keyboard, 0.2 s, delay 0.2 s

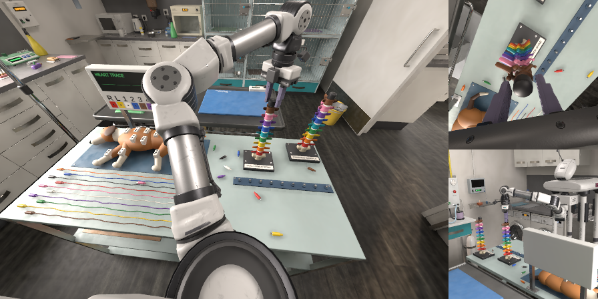R 175 269 498, 0 100 -1, 61 -1 -79, 37. Base. Camera 607, 0 72 69, 100 0 0

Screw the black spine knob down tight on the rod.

> r1 q22 j1
